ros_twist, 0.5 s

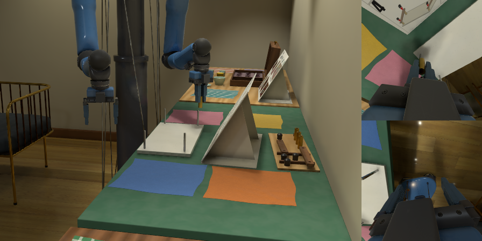R 527 -142 917, 0 0 -100, 0 -100 0, 94. L 295 277 941, 0 0 -100, 36 -93 0, 17. Base. Camera 2113 -104 1338, -95 16 -26, 16 99 2

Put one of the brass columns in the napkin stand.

right_twist: {linear: {x: 0.000, y: 0.000, z: 0.000}, angular: {x: 0.00, y: 0.00, z: 0.00}}
right_gripper: {position: 0.094}
left_twist: {linear: {x: -0.017, y: -0.005, z: -0.004}, angular: {x: 0.00, y: 0.00, z: 0.00}}
left_gripper: {position: 0.000}
cmd_vel: {linear: {x: 0.000, y: 0.000}, angular: {z: 0.000}}
